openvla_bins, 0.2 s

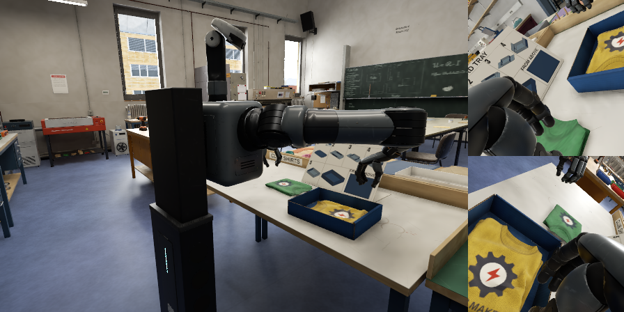R 526 104 992, 1 97 22, -59 -18 79, 29, tips 17 24 123, 26 70 125, 6 70 124, -15 70 121. L 195 40 1291, 19 96 21, -98 16 15, 29, tips 17 -24 123, 26 -70 125, 6 -70 125, -15 -70 121. Base. Camera 1292, -2 -98 -22

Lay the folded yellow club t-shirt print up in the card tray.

128 128 128 128 128 128 78 128 128 128 128 128 128 128 128 128 128 128 128 126 127 131 128 126 127 78 128 128 128 128 128 128 128 128 128 128 128 128 128 128 128
